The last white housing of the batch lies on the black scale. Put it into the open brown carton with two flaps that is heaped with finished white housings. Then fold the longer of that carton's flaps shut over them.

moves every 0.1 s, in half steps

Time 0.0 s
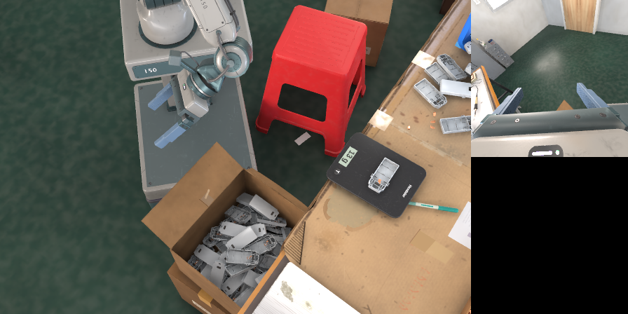C562 R439754408424556467477524594110e445664484

hold
R509502500502496501500
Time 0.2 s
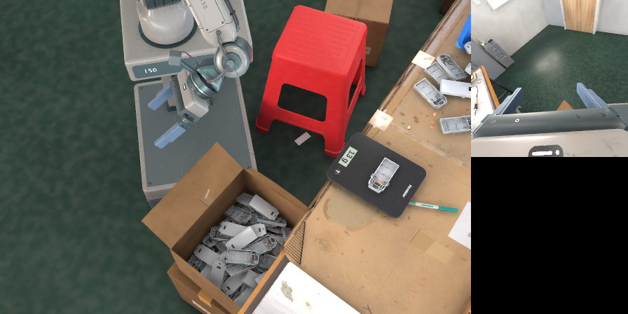C562 R439754408424556467477524594110e445664484

R522508500504488502500
R540514500505480503500
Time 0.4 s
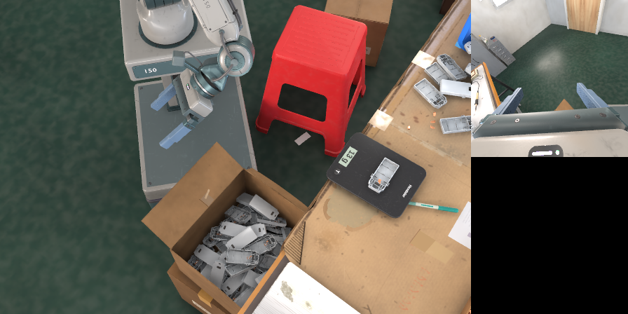C562 R442755408425556464472522593110e446664483

R554518501506472501500
R564520502508466502500
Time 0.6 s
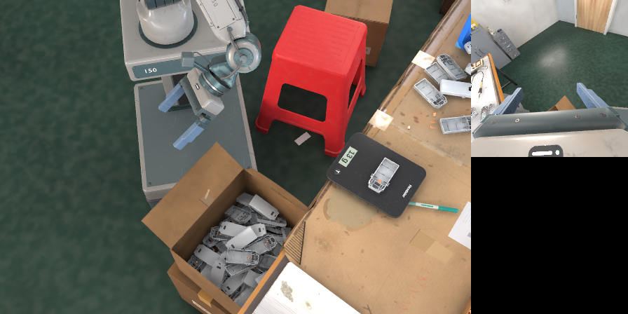C562 R448757409429557458462519590110e447664483

R569520502508464502500
R572522501510462503500
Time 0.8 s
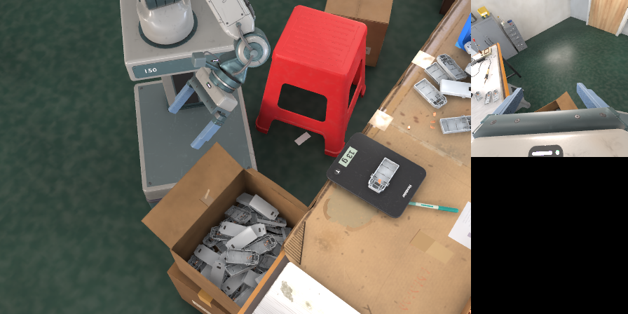C562 R455759409435558451450516585110e448664484

R570522500510462503500
R571524502510464503500
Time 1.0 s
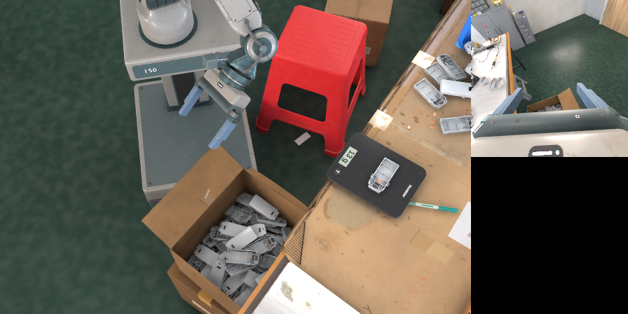C562 R463761409441559444438512578110e450665483

R571524502508464502500
R573524502507462504500
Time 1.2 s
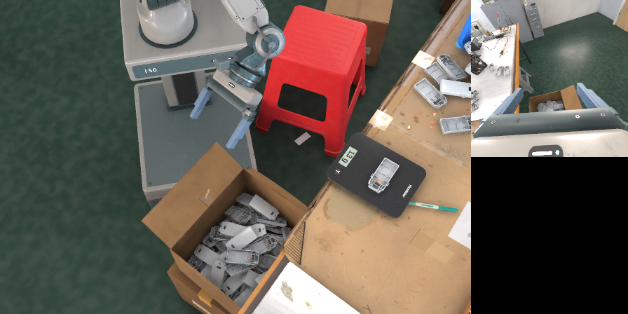C562 R470764409449560439428510569110e451665483

R571522502509462505500
R572522503510464503500
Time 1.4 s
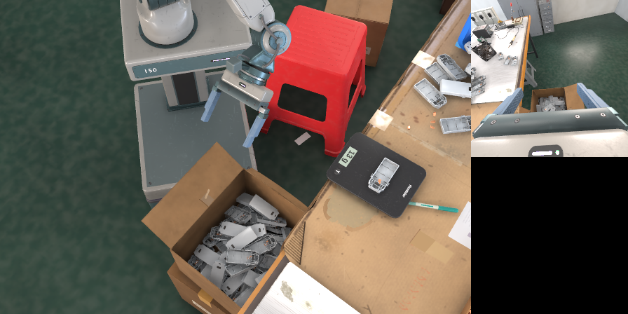C562 R478766409456561434419506559110e453666482

R571522502508464502500
R572524503508464502500
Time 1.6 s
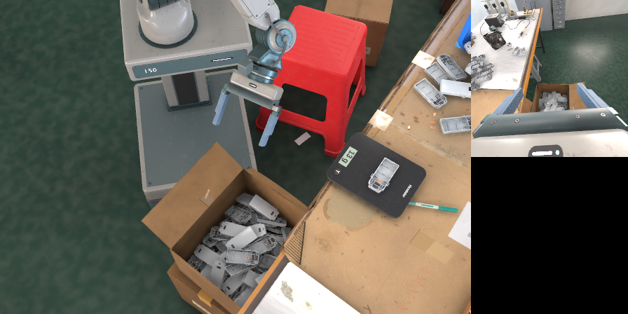C562 R486769410465563431412504548110e454667481

R572524505510464503500
R572524503510462503500
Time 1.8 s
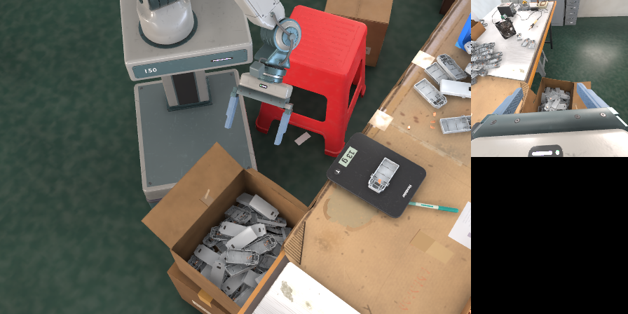C562 R493772410473565429407501536110e456667480

R572522503510462503500
R573522506508462502500
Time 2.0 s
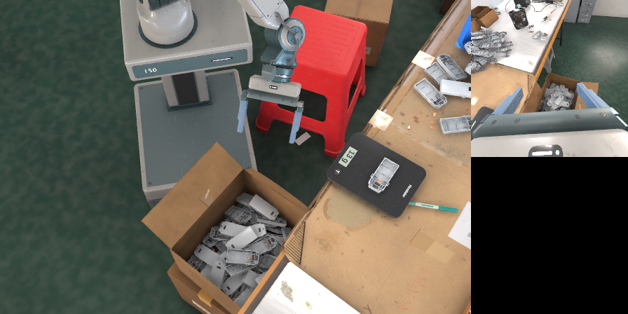C562 R501774411482567428403499523110e457668478

R572524508508464502500
R571524507510464503500
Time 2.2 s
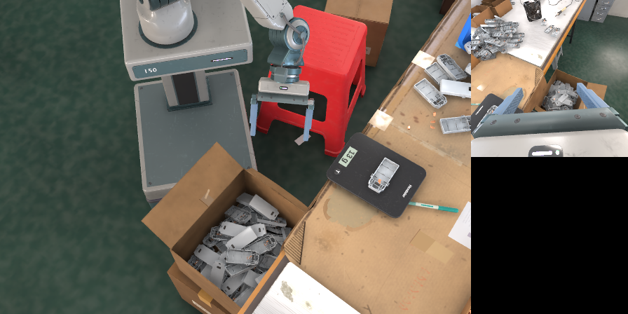C562 R509777412491569429401498510110e459669477

R571522507510464503500
R572522508508462502500
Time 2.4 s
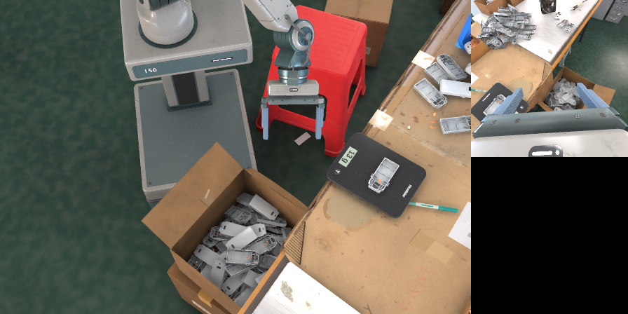C562 R516779412500572431400496497110e460671475

R572524508508462502500
R571524507510464503500e509520469
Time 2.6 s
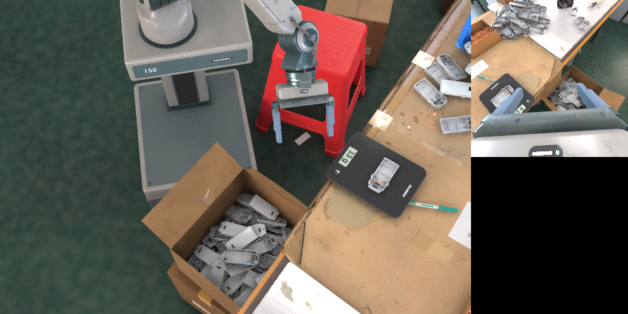C562 R524782413508574433402496483110e462672472

R571524507510464503500
R571526507508462502500
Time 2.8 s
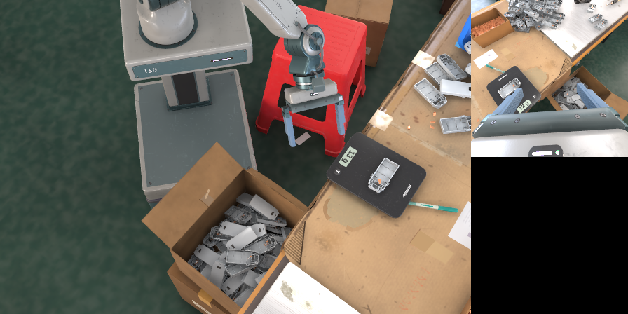C562 R531784414516577438405495470110e463675469

R570528509508462502500
R569528511510464503500
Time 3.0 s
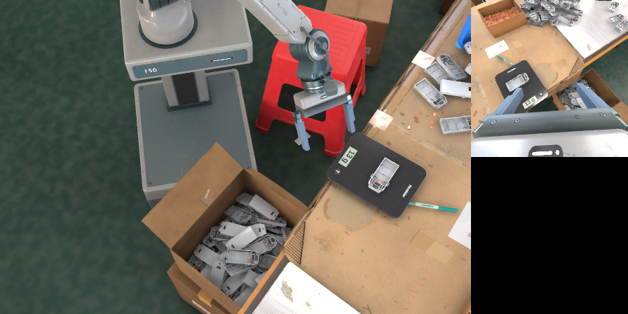C562 R539787415523579443410495457110e465677466

R568528508510464503500
R566530507508464502500
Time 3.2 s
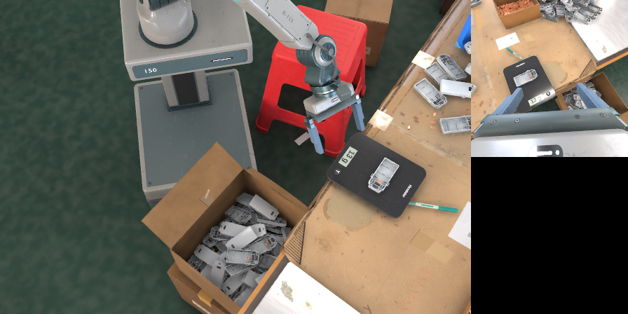C562 R546791416529581449416496445110e467680462

R566532507508462502500
R563534508508462502500
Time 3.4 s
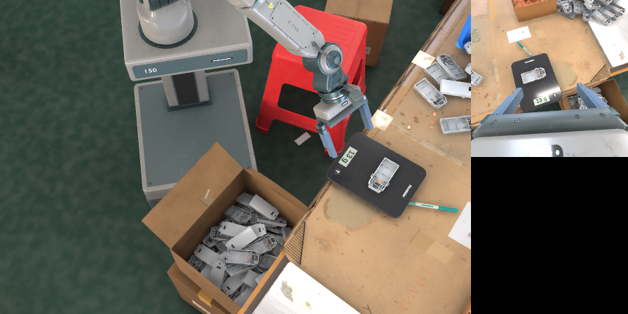C562 R553794417535583456425497434110e469684459

R562538507510464503500
R560544506508470502500
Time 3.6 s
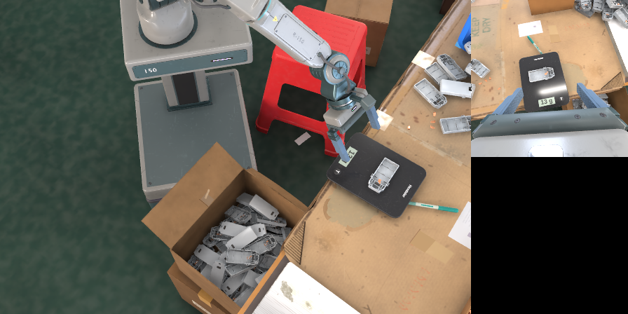C562 R559798418539585464433499425110e471689454

R560554501505478503500
R551554501502486501500
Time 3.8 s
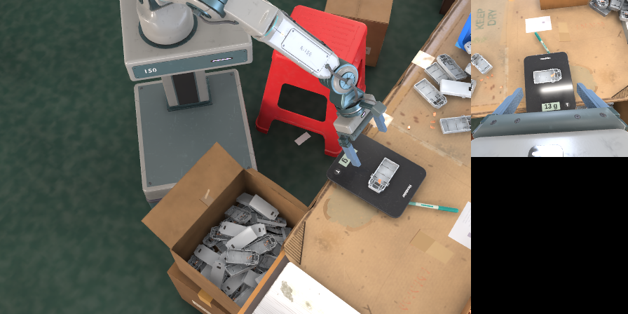C562 R566804418541586468439500421110e474695450

R532548499
R514528498
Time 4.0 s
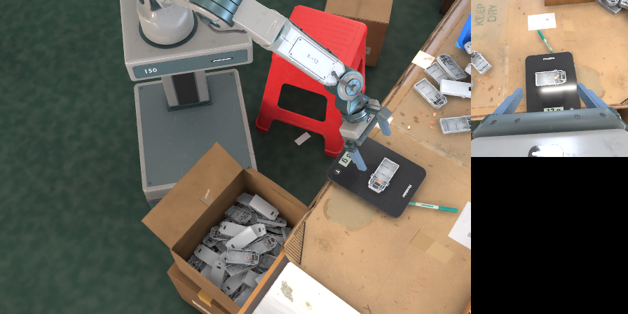C562 R568809418541585469440500420110e478700448

R504512497
hold
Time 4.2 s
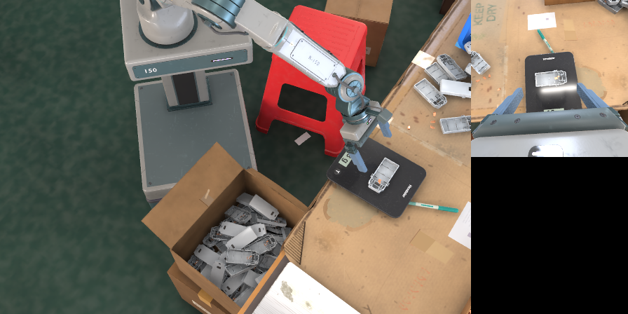C562 R569810418542585468440500420110e479701448

hold
R500502500
R505516494
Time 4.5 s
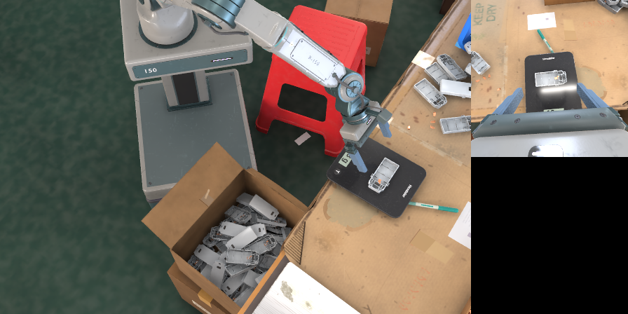C562 R569810418542585468440500420110e479701448

R513536484e513536480
R522558475500498500500e521556472
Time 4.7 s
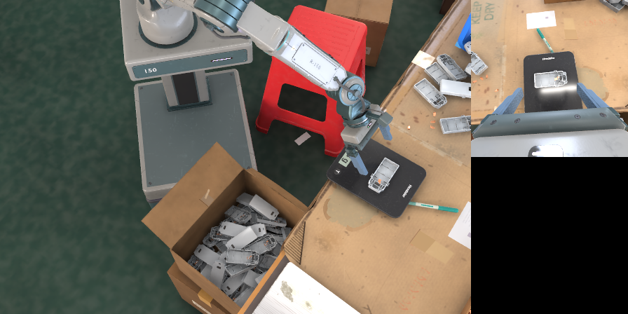C562 R570813416542585468440499420110e480704446

R526568471
R526562475
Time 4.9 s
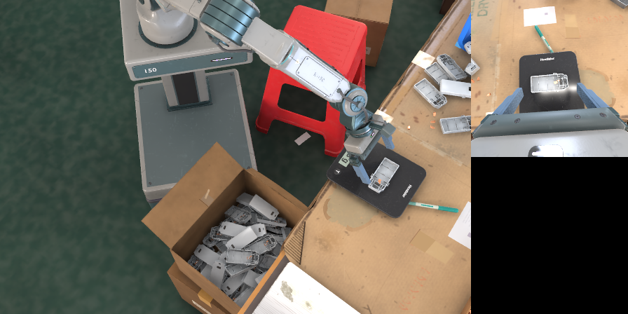C562 R573821413542585469441500419110e483711443

R523548482
R516534486
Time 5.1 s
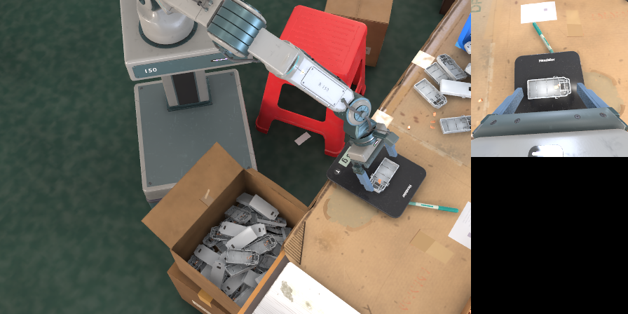C562 R575826411542585469441500420110e486717442

R514526489
R508514493
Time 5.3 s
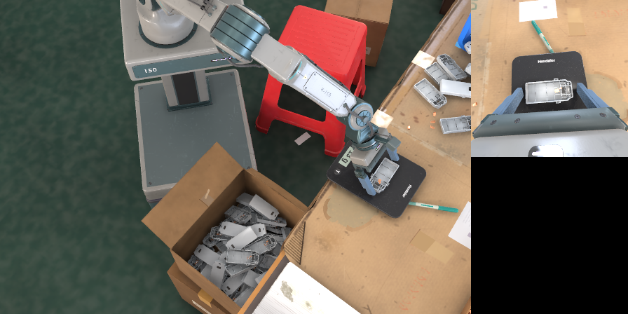C562 R577829410542585469441499419110e487720441

hold
hold
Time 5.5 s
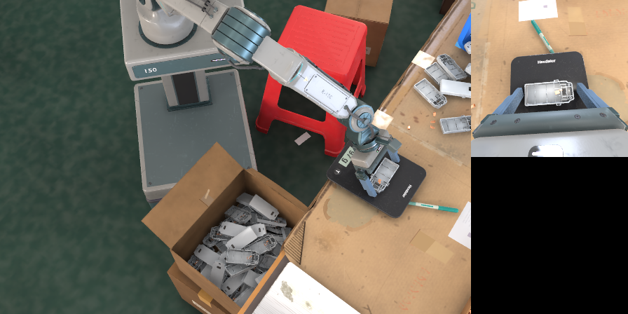C562 R577830410542585469441500419110e488721441

hold
R500500500500500500482
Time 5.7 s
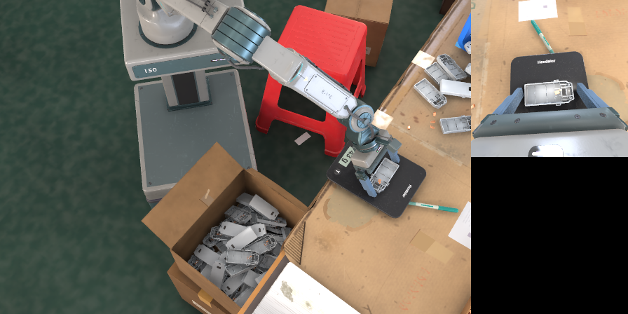C562 R577830410542585469441500420110e488721441

hold
hold
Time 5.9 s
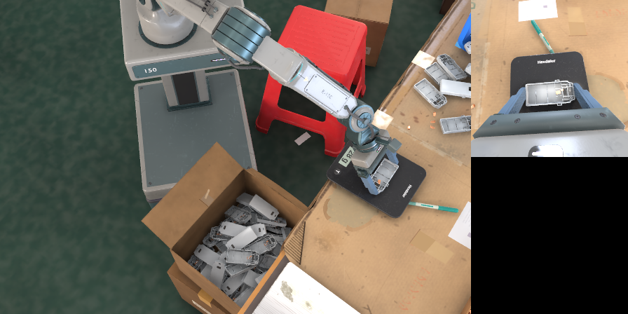C562 R577830410542585469441500419095e488721441

R500500500500500500495
hold
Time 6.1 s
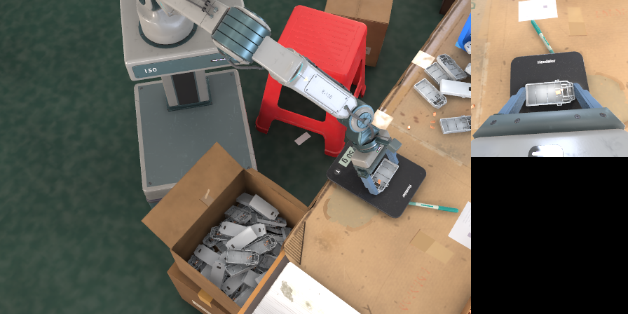C562 R577830410542585469441500419095e488721441

hold
R493482501500500500506
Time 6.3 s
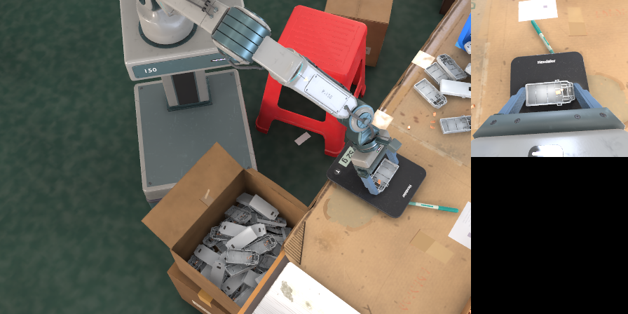C562 R577830410542585469441500419095e488721441

R485462503
R465442507
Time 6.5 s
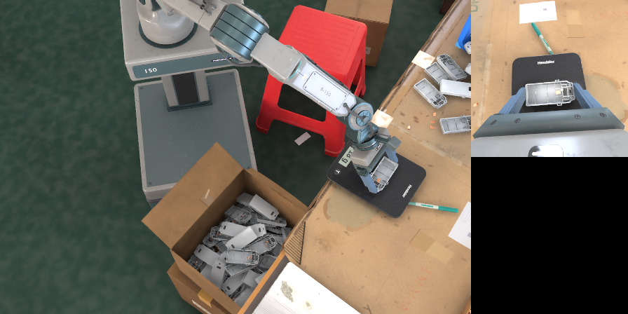C562 R576827410542585469441499419095e486717442

R444438508502504501500
R420458511502506501500e450432510
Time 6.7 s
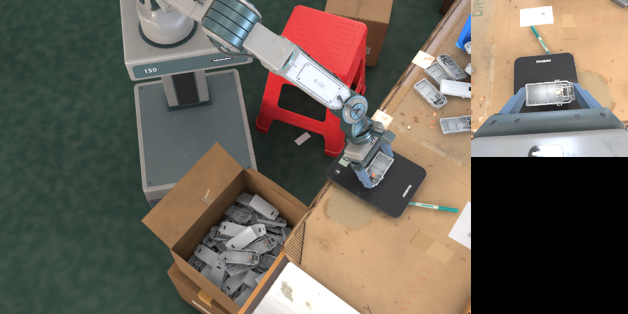C562 R570819411542585468440500420095e482710443

R402488515502506501500e449444508
R393516515502506501500e446466495
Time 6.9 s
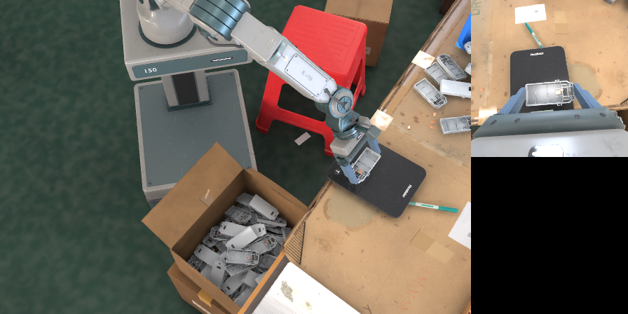C562 R560818412541585468438500421095e476704444

R393532515501506503500e440490476
R396544514501506503500
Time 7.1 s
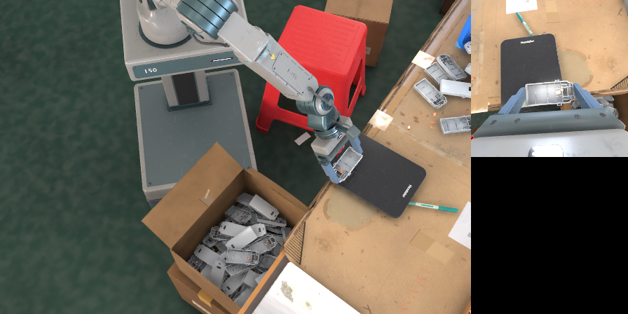C562 R549820414540586467436500423095e470702442

R399548513502506501500
R402552515502506501500
